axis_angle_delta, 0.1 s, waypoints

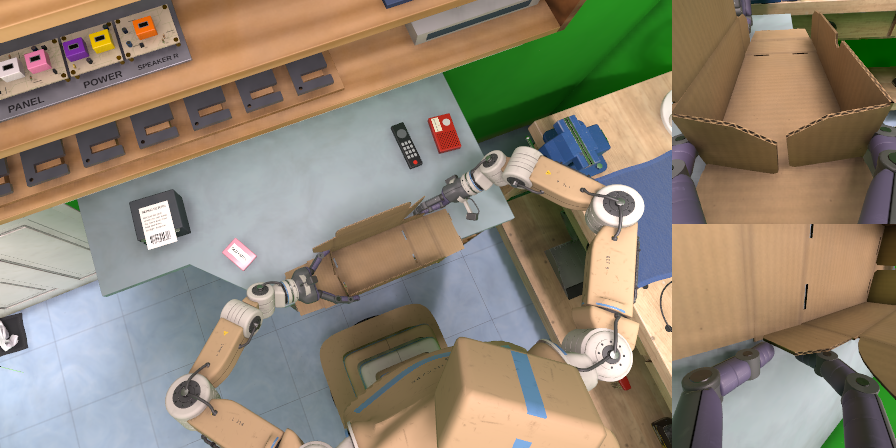R 460 -174 913, 0 71 -71, 0 71 71, 17, tips 0 -17 146, 0 17 147. L 383 81 903, 0 -93 -37, -100 0 0, 126, tips 0 73 145, 0 -74 145. Base. Camera 239 174 2087, 23 -10 -97, -37 -93 1

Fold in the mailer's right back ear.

right position: -4.1 0.4 0.1; rotation: 0.26 0.00 -0.97 0.7; gripper: 1.6; thumb: 0.0 0.0 0.0; index: 0.0 -0.1 -0.1
left position: -0.2 0.1 -0.4; rotation: 0.19 -0.95 0.27 0.5; gripper: 11.4; thumb: 0.0 -2.8 0.6; index: 0.0 5.0 0.6
base: 0.0 -0.1 0.1
